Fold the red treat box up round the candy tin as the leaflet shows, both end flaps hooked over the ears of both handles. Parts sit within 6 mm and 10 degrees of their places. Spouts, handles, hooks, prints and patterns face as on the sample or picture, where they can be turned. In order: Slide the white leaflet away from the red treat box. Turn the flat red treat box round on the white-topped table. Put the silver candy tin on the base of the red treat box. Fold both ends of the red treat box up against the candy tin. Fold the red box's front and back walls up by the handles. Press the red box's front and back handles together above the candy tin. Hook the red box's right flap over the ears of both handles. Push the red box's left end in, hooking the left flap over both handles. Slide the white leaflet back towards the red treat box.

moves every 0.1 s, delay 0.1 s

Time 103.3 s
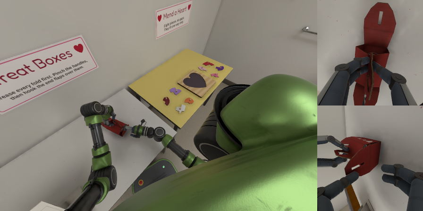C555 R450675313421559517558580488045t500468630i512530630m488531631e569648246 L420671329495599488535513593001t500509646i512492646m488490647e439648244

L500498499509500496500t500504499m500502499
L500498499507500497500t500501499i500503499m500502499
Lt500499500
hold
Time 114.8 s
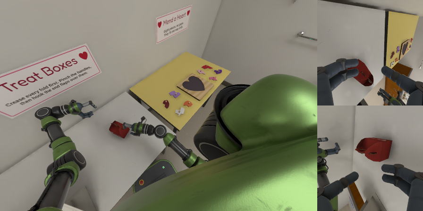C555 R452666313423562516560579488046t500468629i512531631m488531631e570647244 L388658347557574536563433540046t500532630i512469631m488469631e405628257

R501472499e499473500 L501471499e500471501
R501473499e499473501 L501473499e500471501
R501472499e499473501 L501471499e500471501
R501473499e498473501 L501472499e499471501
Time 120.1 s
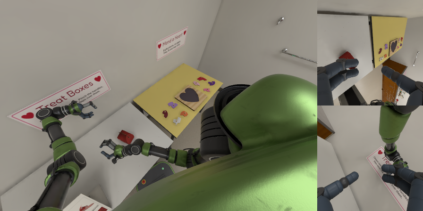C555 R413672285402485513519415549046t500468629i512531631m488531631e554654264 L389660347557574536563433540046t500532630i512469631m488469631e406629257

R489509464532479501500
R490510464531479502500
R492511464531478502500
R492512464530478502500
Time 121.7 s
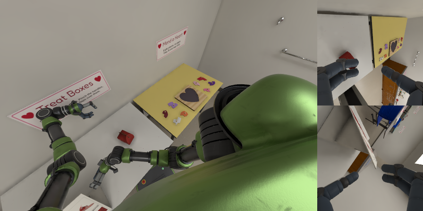C555 R407692239447532421541428443046t500468629i512531631m488531631e530653268 L389660347557574536563433540046t500532630i512469631m488469631e406629257

R503520478524476502500
R501523475521479502500
R497524472514485501500
R494522472508492501500
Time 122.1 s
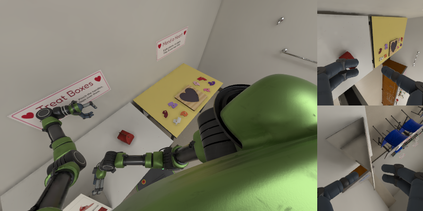C555 R408699232468553421559446440046t500468629i512531631m488531631e522651266 L389660347557574536563433540046t500532630i512469631m488469631e406629257

R496515479
R498508488
hold
hold
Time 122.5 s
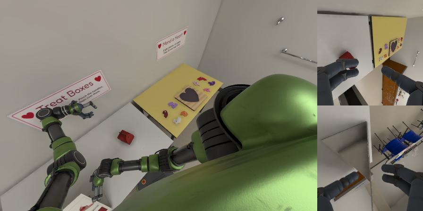C555 R406705226473558423563450441046t500468629i512531631m488531631e518650265 L389660347557574536563433540046t500532630i512469631m488469631e406629257

hold
hold
hold
hold
hold
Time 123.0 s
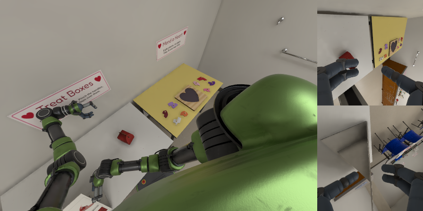C555 R406706225473558423563450440046t500468629i512531631m488531631e517650264 L389660347557574536563433540046t500532630i512469631m488469631e406629257

R502499500
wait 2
R501502496t500505500i500495500m500495500
R499505491
R497509485i500495500m500495500
R495512482t500505500i500495500m500495500
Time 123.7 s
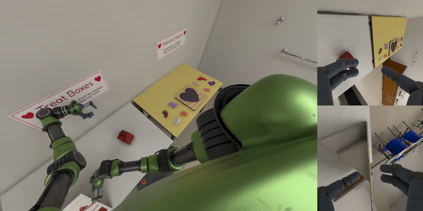C555 R406706224473558423563450440040t500471629i512528631m488528631e517650264 L389660347557574536563433540046t500532630i512469631m488469631e406629257

R494514480t500501500i500499500m500499500
R494516478t500504499i500497499m500497499
R494516478t500501500i500499500m500499500
R494515479t500504498i500496499m500496499
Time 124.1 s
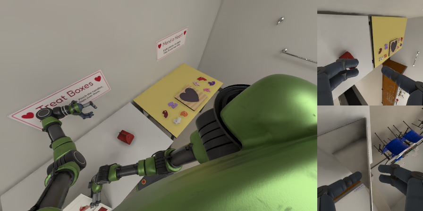C555 R403711217473558423563450440032t500475629i512524630m488524630e513649262 L389660347557574536563433540046t500532630i512469631m488469631e406629257

R495513481t500501500i500499500m500499500
R496510485t500504499i500497499m500497499
R499506490t500499502i500501501m500500501
R500503495
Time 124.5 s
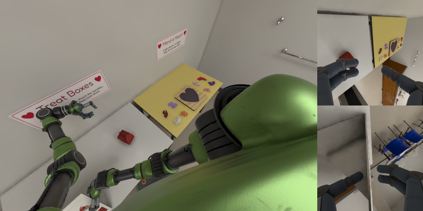C555 R401716211473558423563450441026t500478628i512521630m488522630e508646260 L389660347557574536563433540046t500532630i512469631m488469631e406629257

Rm500501501
Ri500501500
Rt500499500
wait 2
Rt500505500i500495500m500495500
hold
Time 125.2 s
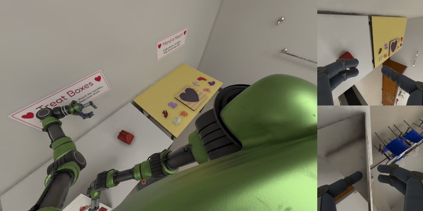C555 R401717211473558423563450440030t500476630i512523631m488523631e507646259 L389660347557574536563433540046t500532630i512469631m488469631e406629257

Rt500505500i500495500m500495500
Rt500505500i500495500m500495500
Rt500505500i500495500m500495500
Rt500505500i500495500m500495500
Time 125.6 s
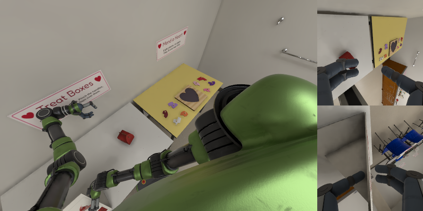C555 R401717211473558423563450440018t500482630i512517631m488517631e508646259 L389660347557574536563433540046t500532630i512469631m488469631e406629257

Rt500505500i500495500m500495500
Rt500505500i500495500m500495500
Rt500505500i500495500m500495500
Rt500501500i500495500m500495500
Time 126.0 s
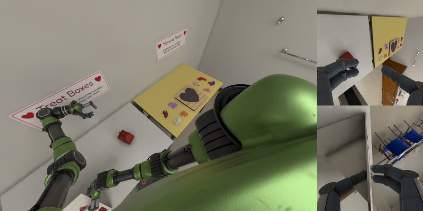C555 R401717211473558423563450440008t500487630i512512631m488512631e508646259 L389660347557574536563433540046t500532630i512469631m488469631e406629257

Ri500495500m500495500
Rt500501499i500500499m500500499
Rt500505498i500499499m500499499
Rt500508496i500498498m500498498
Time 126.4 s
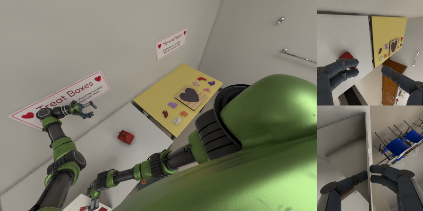C555 R401716211473558423563450440001t500489630i512507631m488507631e508646259 L389660347557574536563433540046t500532630i512469631m488469631e406629257

Rt500508495i500496497m500496497
Rt500506496
Ri500495498m500495498
Rm500495498
hold
Rt500506497
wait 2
R504499503
R508499507
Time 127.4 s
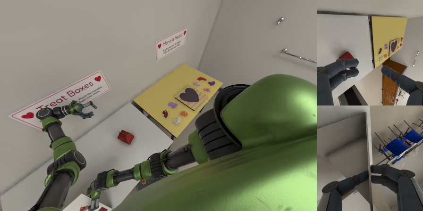C555 R401717211473558423563450440000t500492629i512508630m488507630e508646259 L389660347557574536563433540046t500532630i512469631m488469631e406629257

R514499513
R519499518
R524499524
R529499528
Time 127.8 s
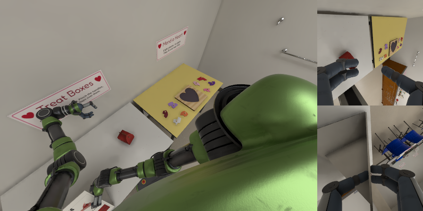C555 R405717215473558423563450440000t500492629i512508630m488507630e512648261 L389660347557574536563433540046t500532630i512469631m488469631e406629257

R533499533
R536499535
R537499538
R538499538
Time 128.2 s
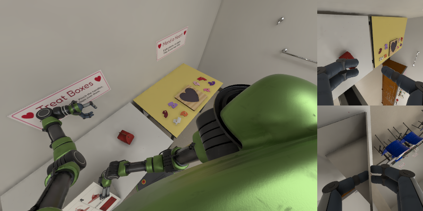C555 R415717225473558423563450440000t500492629i512508630m488507630e523652264 L389660347557574536563433540046t500532630i512469631m488469631e406629257

R538499538
R539500538
R538500538
R538499539
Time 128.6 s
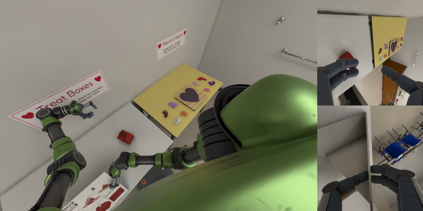C555 R425717236473558423563450440000t500492629i512507630m488507630e536654267 L389660347557574536563433540046t500532630i512469631m488469631e406629257

R538499539
R538499539
R538500538
R538499538
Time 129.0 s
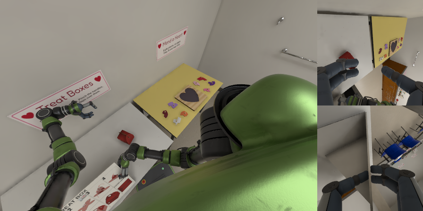C555 R439717251473558423563450440000t500492629i512507630m488507630e546654266 L389660347557574536563433540046t500532630i512469631m488469631e406629257

R538500538
R538500538
R536499536
R534500534
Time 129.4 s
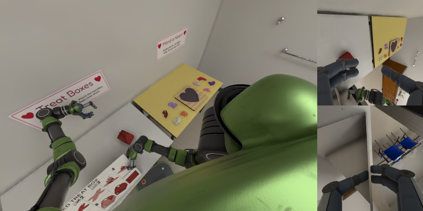C555 R449717262473558423563450440000t500492629i512508630m488507630e554654263 L389660347557574536563433540046t500532630i512469631m488469631e406629257

R530499529
R525500525
R520499519
R515499514
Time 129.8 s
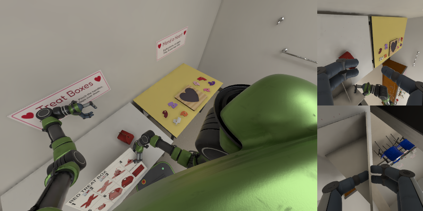C555 R460717273472558423563450440000t500492629i512508630m488507630e556653259 L389660347557574536563433540046t500532630i512469631m488469631e406629257

R509499508
R505500504
hold
hold
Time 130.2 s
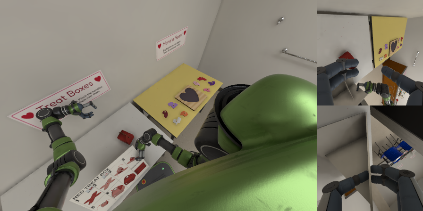C555 R463717276473558423563450440000t500492629i512508630m488507630e556653258 L389660347557574536563433540046t500532630i512469631m488469631e406629257

hold
Rt500504498i500496498m500496498
Rt500501499i500499499m500499499
Rt500499500i500501500m500501500
Rt500498500i500502500m500502500
Rt500497500i500503500m500503500
Rt500496500i500504500m500504500
Rt500488500i500512500m500512500
Rt500481500i500519500m500519500
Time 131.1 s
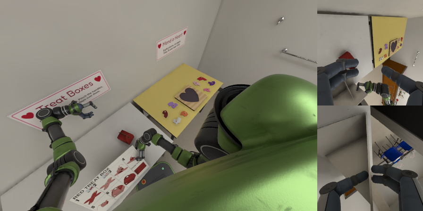C555 R463717276473558423563450440007t500487630i512512631m488511630e556653258 L389660347557574536563433540046t500532630i512469631m488469631e406629257

Rt500483500i500518500m500518500
hold
Rm500506500
hold
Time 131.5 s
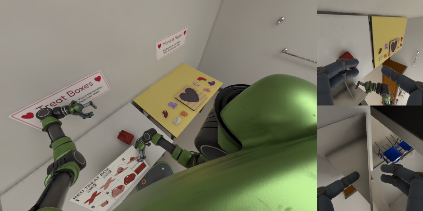C555 R463717276473558423563450440043t500469630i512530631m488529630e556653258 L389660347557574536563433540046t500532630i512469631m488469631e406629257

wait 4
R501498500
R502496504
R504492508
R506488515
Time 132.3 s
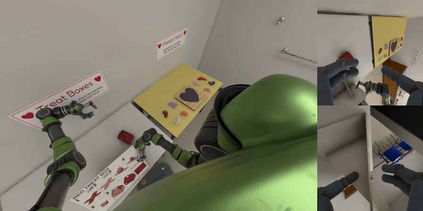C555 R463716277473558423563450440045t500468630i512531631m488531630e556653258 L389660347557574536563433540046t500532630i512469631m488469631e406629257

R508485519
R509483523
R509481524
R509481524
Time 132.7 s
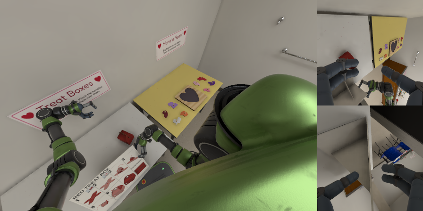C555 R465712283473558423563450440045t500468630i512531631m488531630e555653258 L389660347557574536563433540046t500532630i512469631m488469631e406629257

R509481523
R509483520
R508487516
R505491510
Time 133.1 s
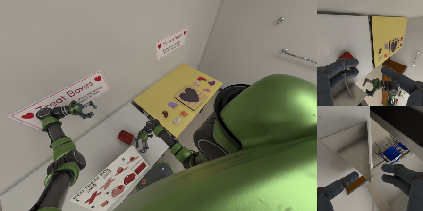C555 R468706290473558423563450440045t500468630i512531631m488531630e552654259 L389660347557574536563433540046t500532630i512469631m488469631e406629257

hold
hold
hold
hold
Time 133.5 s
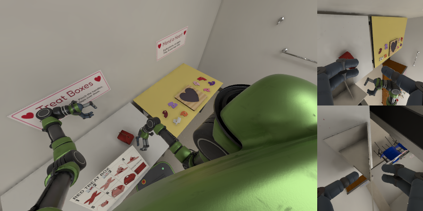C555 R469704292473558423563450440045t500468630i512531631m488531630e551654259 L389660347557574536563433540046t500532630i512469631m488469631e406629257

hold
hold
R500500499
hold
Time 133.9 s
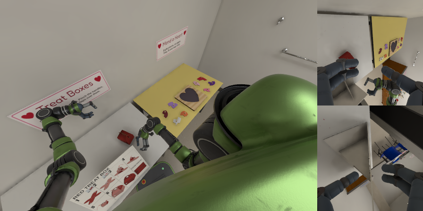C555 R468704292473558423563450440045t500468630i512531631m488531630e551654259 L389660347557574536563433540046t500532630i512469631m488469631e406629257

hold
hold
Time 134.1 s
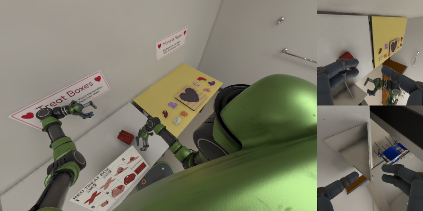C555 R468704292473558423563450440045t500468630i512531631m488531630e551654259 L389660347557574536563433540046t500532630i512469631m488469631e406629257

hold
hold
hold
hold
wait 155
done
